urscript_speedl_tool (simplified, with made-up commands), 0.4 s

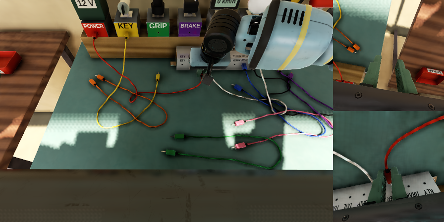R 126 419 396, 0 95 30, -100 0 -1, 11. L -402 260 239, 0 95 31, -100 0 1, 27. Base. Head 0 60. Camera 459, 0 87 50, 100 0 0

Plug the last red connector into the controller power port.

right: speedl(in_tool([-0.003, -0.001, 0.002, 0.00, 0.00, 0.00]), a=5)
right: rq_move(254)
left: speedl(in_tool([0.000, 0.000, 0.000, 0.00, 0.00, 0.00]), a=5)
left: rq_move(192)
set_base([0.000, 0.000, 0.000])
set_head([0.00, 0.00])
